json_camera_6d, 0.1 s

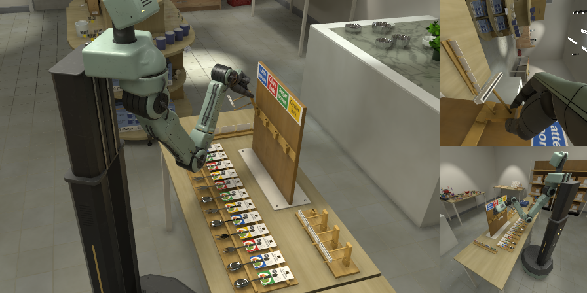R 126 -234 1887, 70 45 56, -23 -60 77, 9, tips 17 37 148, 21 78 150, 9 53 79, -13 51 71. Base. Camera 1201, 2 -83 -55
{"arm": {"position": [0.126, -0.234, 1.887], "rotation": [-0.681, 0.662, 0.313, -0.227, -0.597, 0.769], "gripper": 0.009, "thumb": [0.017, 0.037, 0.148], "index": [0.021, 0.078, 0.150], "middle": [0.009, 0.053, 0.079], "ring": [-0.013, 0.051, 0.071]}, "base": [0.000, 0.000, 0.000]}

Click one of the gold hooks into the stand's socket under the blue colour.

{"arm": {"position": [0.126, -0.235, 1.886], "rotation": [-0.682, 0.662, 0.312, -0.227, -0.597, 0.769], "gripper": 0.000, "thumb": [0.017, 0.043, 0.147], "index": [0.021, 0.072, 0.149], "middle": [0.009, 0.053, 0.082], "ring": [-0.013, 0.050, 0.073]}, "base": [0.000, 0.000, 0.000]}
